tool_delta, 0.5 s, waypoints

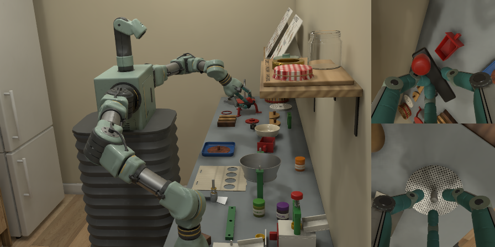R -25 755 970, 2 100 0, -98 2 20, 34, tips 0 -25 147, 22 12 147, -22 13 146. L 261 543 1998, 62 77 16, -50 54 -68, 13, tips 0 22 146, 6 -9 141, -6 -9 141. Base. Camera 800, -2 30 95, 100 6 0

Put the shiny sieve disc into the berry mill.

R502501527498501500500i500500500m500500500 L499500500500500500507t500467479i476520476m524520477 B500500500
